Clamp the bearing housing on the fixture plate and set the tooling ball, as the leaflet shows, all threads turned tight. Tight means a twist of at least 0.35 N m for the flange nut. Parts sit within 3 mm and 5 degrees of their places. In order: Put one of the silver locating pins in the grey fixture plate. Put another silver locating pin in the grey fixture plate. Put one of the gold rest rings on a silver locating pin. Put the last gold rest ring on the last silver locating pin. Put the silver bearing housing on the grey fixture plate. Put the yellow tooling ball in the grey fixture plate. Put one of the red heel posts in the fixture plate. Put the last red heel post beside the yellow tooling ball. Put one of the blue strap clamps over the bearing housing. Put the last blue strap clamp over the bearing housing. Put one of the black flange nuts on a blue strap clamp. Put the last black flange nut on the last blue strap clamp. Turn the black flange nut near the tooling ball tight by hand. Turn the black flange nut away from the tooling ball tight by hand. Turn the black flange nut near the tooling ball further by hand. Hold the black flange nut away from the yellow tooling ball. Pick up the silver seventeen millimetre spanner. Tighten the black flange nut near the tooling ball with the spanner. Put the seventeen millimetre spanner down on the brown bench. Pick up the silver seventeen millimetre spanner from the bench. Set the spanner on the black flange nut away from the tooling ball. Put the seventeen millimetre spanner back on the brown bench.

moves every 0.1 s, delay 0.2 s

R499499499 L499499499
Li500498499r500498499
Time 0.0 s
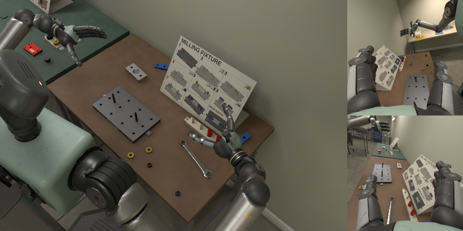C554 R528709397451507587582468548126t500425645i523574647m500574647r477574647e512731283 L418694474583507445446534423126t500576645i523426647m500426647r477426647e309712457

Li500490495r500490495
Li500486493r500486493
Li500480489r500480489
Li500485491r500485491
Li500487491r500487491
Li500491493r500491493
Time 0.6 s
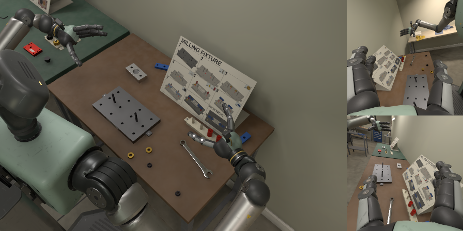C554 R528709397451507587582468548126t500425645i523574647m500574647r477574647e512731283 L418694474583507445446534423126t500576645i523412640m500426647r477412640e309712457

hold
Li500497497r500497497
L500501498t500496500m500504500
L503502498t500493500m500508500
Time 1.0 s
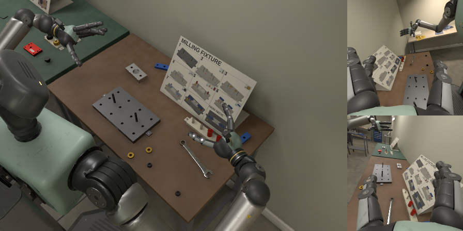C554 R528709397451507587582468548126t500425645i523574647m500574647r477574647e512731283 L418694474583507445446534423126t500576645i523399630m500426647r477399630e309712457

L503502498t500490500m500510500
Lt500489500m500510500
Lt500491500m500510500
Lt500492500m500511500
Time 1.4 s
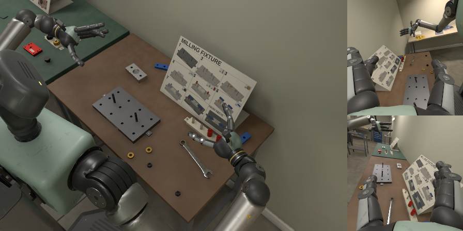C554 R528709397451507587582468548126t500425645i523574647m500574647r477574647e512731283 L419695473583507445446534423118t500569645i523401632m500434647r477401632e309713457

Lt500494500m500511500
Lt500494500m500511500
Lt500494499m500511500
L498499498t500493499m500511500
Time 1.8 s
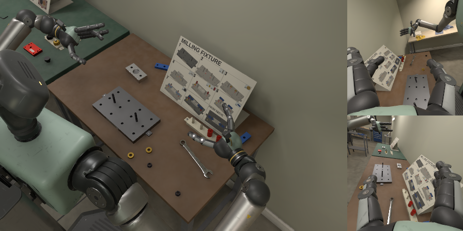C554 R528709397451507587582468548126t500425645i523574647m500574647r477574647e512731283 L419695473583507445446534423095t500559646i523401633m500446647r477401633e309713457

Lt500492499m500512500
Lt500491500m500512500
Lt500491500m500512500
Lt500491500m500512500
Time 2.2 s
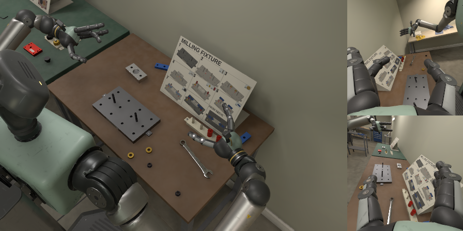C554 R528709397451507587582468548126t500425645i523574647m500574647r477574647e512731283 L418695473583507445446534423072t500551645i523401633m500461647r477401633e309713456

Lt500491500m500512500
L499499499t500491500m500506500
R499495499e501496501 L499495499t500490500m500506500e501496501
R499489499e501489500 L499489499t500489500m500504500e501489501
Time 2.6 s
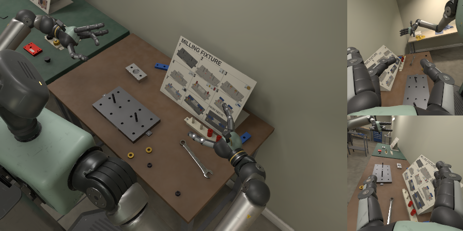C554 R528709397451507587582468548126t500425645i523574647m500574647r477574647e512731283 L418695473583507445446534423052t500543645i523401633m500473647r477401633e309713456

R499483499e501482500 L499483499t500488500e501483501
R499477499e501479501 L499477499t500488500e501479501
R499472499e502478502 L499473499t500496499m500507498e502477502
R499475499e502478501 L499475499t500487496i500499499m500521492r500499499e501478501
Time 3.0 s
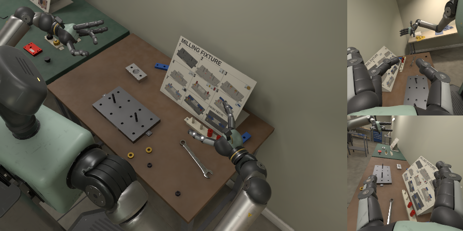C554 R528705397451507587582468548126t500425645i523574647m500574647r477574647e512726282 L418690473583507445446534423035t500532645i523401633m500479647r477401633e309709457

R499479499e501479500 L499479499t500498500i500496497m500499500r500496497e501480501
R499480499e501480501 L499480499t500498500m500498501e501481501
R499479499e501480501 L499479499t500500502m500488504e501480501
R499479499e501480501 L499479499e501480501
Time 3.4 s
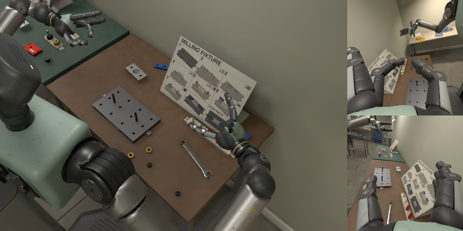C554 R528694397451507587582468548126t500425645i523574647m500574647r477574647e512717283 L418680473583507445446534423012t500521643i523402633m500492643r477402633e309699457

R499480499e501480501 L499480498m500496501e501480500
R499481499e500479500 L499481498e501480500
R499479499e501478500 L499479499e501479500
R499478499e501479500 L499478499e501478501
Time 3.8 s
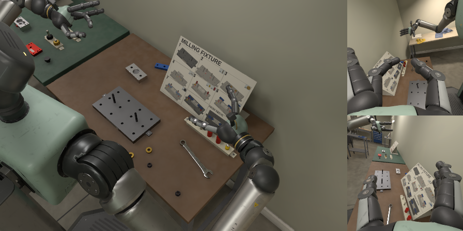C554 R528686397451507587582468548126t500425645i523574647m500574647r477574647e512708283 L418671473583507445446534423024t500522645i523398629m500481647r477398629e309690457

R499478499e501479501 L499479499e501479501
R499482499e500479500 L499482499e500480500
R499488499e499483499 L499488499e499483499
hold
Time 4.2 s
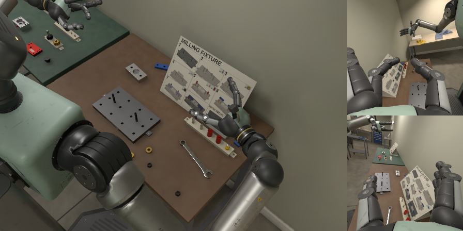C554 R528675397451507587582468548126t500425645i523574647m500574647r477574647e512697283 L419661473583507445446534423023t500521645i523398629m500480647r477398629e309679457

hold
hold
hold
hold
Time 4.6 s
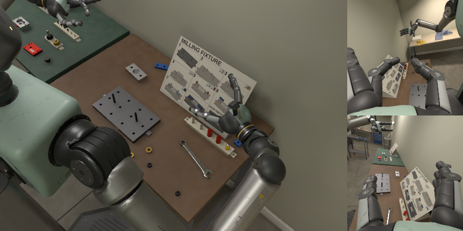C554 R528674397451507587582468548126t500425645i523574647m500574647r477574647e512695282 L418659473583507445446534423023t500521645i523398629m500480647r477398629e309677457

hold
R500500500500501499500
R501505504501503499500
R502511510502505498500
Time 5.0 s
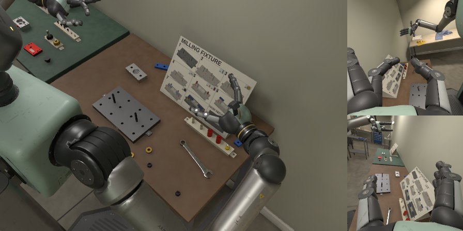C554 R528674397452507587582468548126t500425645i523574647m500574647r477574647e512695282 L419659473583507445446534423023t500521645i523398629m500480647r477398629e309677457

R504516515502508497500e491509501
R507520520503512496500e487511500
R508524523503515496500e483515500
R508527524503518496500e480519501
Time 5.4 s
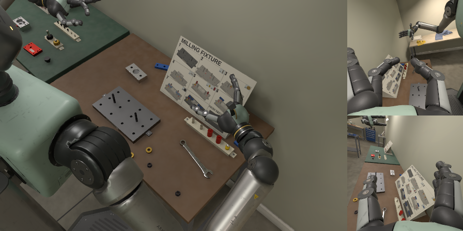C554 R530680403460506592585464539126t500425645i523574647m500574647r477574647e509698283 L419659473583507445446534423023t500521645i523398629m500480647r477398629e309677457

R509528524502520496500e476521501
R511530522501523498500e472522502
R511531518501526500500e468522502
R509533513499527502500e465522503
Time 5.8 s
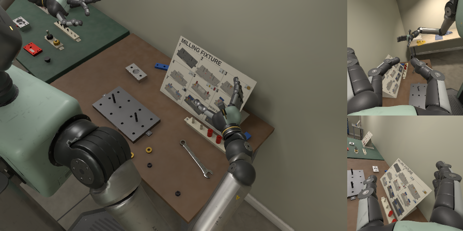C554 R535691414487504599590458514126t500425645i523574647m500574647r477574647e501705283 L419659473583507445446534423023t500521645i523398629m500480647r477398629e309677456

R507534507497528505500e463521504
R504536500495528509500e462519505
R500539493493527512500e461517505
R494540487491526515500e461515506
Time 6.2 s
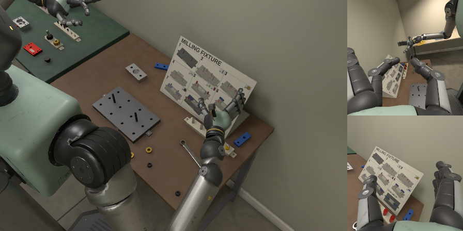C554 R540706419526507596590463478126t500425645i523574647m500574647r477574647e486714284 L418659473583507445446534423023t500521645i523398629m500480647r477398629e309677456

R487542483490523517500e462512506
R481541480490520518500e464510507
R476539479490517520500e466508507
R472536481491514520500e470507508
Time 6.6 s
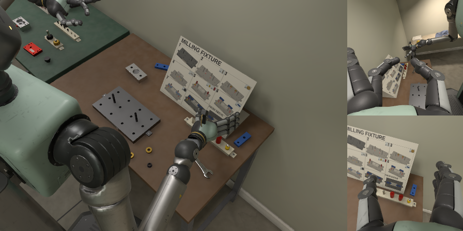C554 R537725413554529579584478450126t500425645i523574647m500574647r477574647e470720286 L418659473583507445446534423023t500521645i523398629m500480647r477398629e309677457

R470531483492511518500e475505508
R472525485493509516500e479504507
R476518488494506513500e484502506
R482513492496504510500e489502505
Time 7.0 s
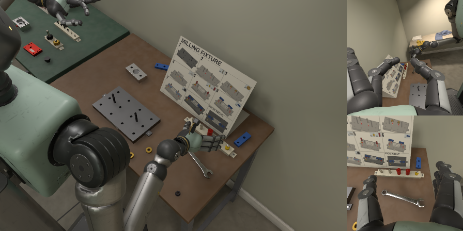C554 R525740405556554563577494436126t500425645i523574647m500574647r477574647e456723288 L418659473583507445446534423023t500521645i523398629m500480647r477398629e309677457

R490507495498502506500
R497502497
hold
hold
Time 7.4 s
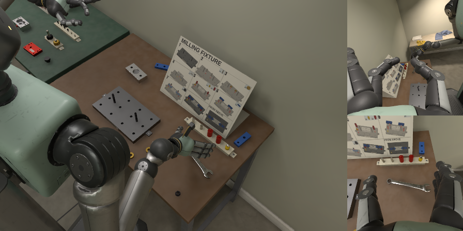C554 R518745403551564557574500433126t500425645i523574647m500574647r477574647e451723289 L418659473583507445446534423023t500521645i523398629m500480647r477398629e309677457

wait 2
R501499498
hold
R500499498
R500499498
hold
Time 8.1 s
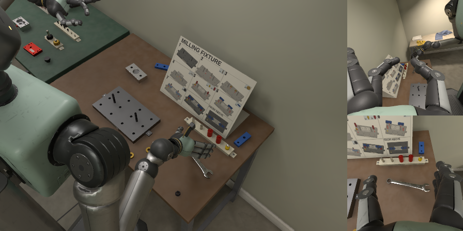C554 R518745402552564557574500433126t500425645i523574647m500574647r477574647e451723289 L418659473583507445446534423023t500521645i523398629m500480647r477398629e309677457

hold
L502500499
L508504502501498499500
L516509506501496498500
L524514510501494498500
L532519513501491498500
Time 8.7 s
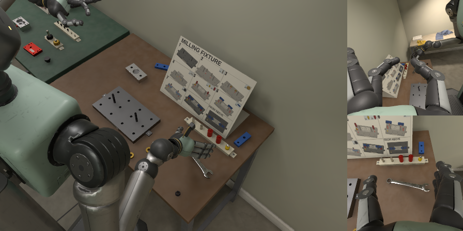C554 R518745402552564557574500433126t500425645i523574647m500574647r477574647e451723289 L420660474584507446447534422023t500521645i523398629m500480647r477398629e310678457

L539524516501489498500
L546529518500487498500e522523499
L552533519500485498500e525525497
L556538519499483499500e529529494
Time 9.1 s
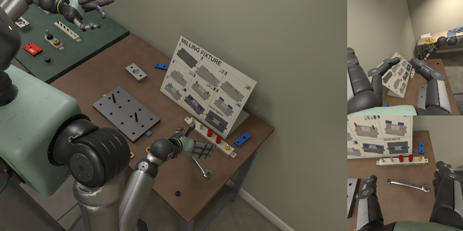C554 R518745402552564557574500433126t500425645i523574647m500574647r477574647e451723289 L433668481590505456458537417023t500521645i523398629m500480647r477398629e317685457

L560542517498481501500e533531492
L562546515497479502500e536532489
L562550511496478504500e539531486
L560552505495478507500e541530483
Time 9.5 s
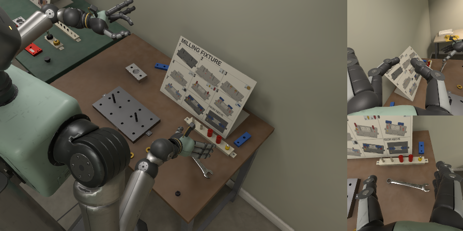C554 R518745402552564557574500433126t500425645i523574647m500574647r477574647e451723289 L458685490598503478479536409023t500521645i523398629m500480647r477398629e330696456

L558555497493478509500e543529480
L554556490492479510500e543526477
L549555482492480512500e543523475
L543554473491481514500e544520473
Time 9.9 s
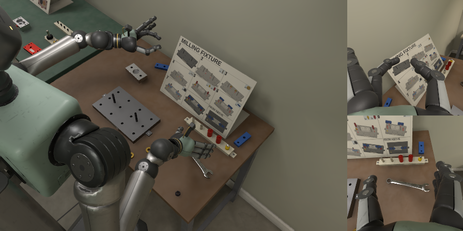C554 R518745402552564557574500433126t500425645i523574647m500574647r477574647e451723289 L485708494599511509505528404023t500521645i523398629m500480647r477397629e348709450

L536550466490483515500e542516471
L531546459490485516500e541513471
L524540455490487516500
L519535452490489515500
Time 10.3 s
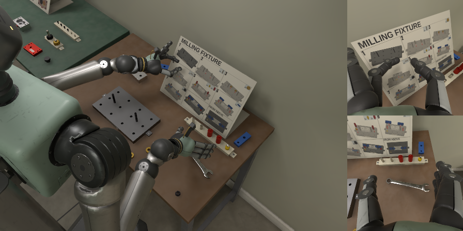C554 R518745402551564557574500433126t500425645i523574647m500574647r477574647e451723288 L506734482587536533528517406023t500521645i523398629m500480647r477397629e370719435

L514528452491491514500
L509523455492493513500
L506517460493495511500
L503512465494496509500
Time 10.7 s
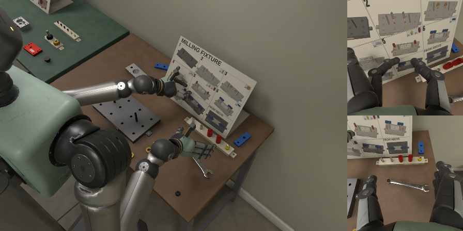C554 R518745402551564557574500433126t500425645i523574647m500574647r477574647e451723289 L513748464573556538538511408023t500521645i523398629m500480647r477397629e381721426

L501508472495497507500e515499485
L500505480497498506500e512499488
L500502488
hold
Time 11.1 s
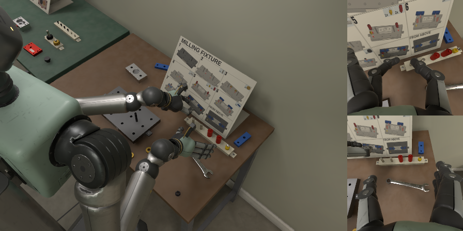C554 R518745402551564557574500433126t500425645i523574647m500574647r477574647e451723289 L515754449562569536543509410023t500521645i523398629m500480647r477397629e389721419

L498499499499500500500
L498499500
hold
hold
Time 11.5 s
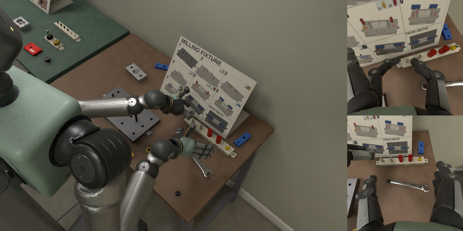C554 R518745402551564557574500433126t500425645i523574647m500574647r477574647e451723289 L515755446560572536543509410023t500521645i523398629m500480647r477397629e390721418

hold
L499498500
hold
hold
L498499500
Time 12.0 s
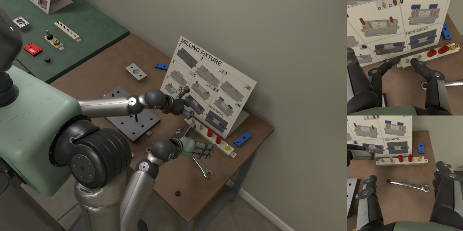C554 R518745402551564557574500433126t500425645i523574647m500574647r477574647e451723289 L515755446560572536543508410023t500521645i523398629m500480647r477397629e390721418

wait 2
L501506501499502497500
L503515503499504495500
L504522504499502497500
L505524504500499500500
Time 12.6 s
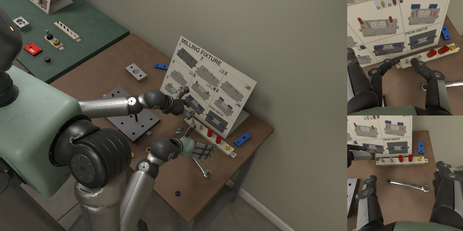C554 R518745402551564557574500433126t500425645i523574647m500574647r477574647e451723289 L516757446562571534542507409023t500521645i523398629m500480647r477397629e390721417

L503521501501498502500
L501516500502497503500
L499508500501498503500
hold
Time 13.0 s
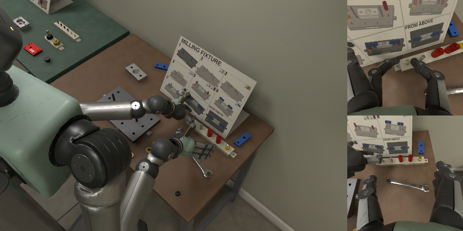C554 R518745402551564557574500433126t500425645i523574647m500574647r477574647e451723289 L518767448561571535542507410023t500521645i523398629m500480647r477397629e392721415

hold
hold
hold
hold
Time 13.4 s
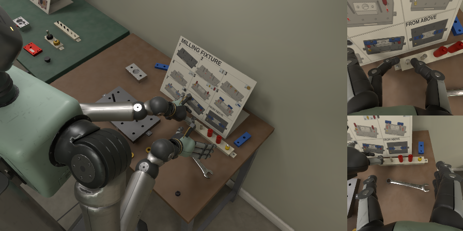C554 R518745402551564557574500433126t500425645i523574647m500574647r477574647e451723289 L518768448560572536543509410023t500521645i523398629m500480647r477397629e394720415

L502505498
L504511497e506495505
L503513497e505494508
L501513500e504496504
L499511499e504498500
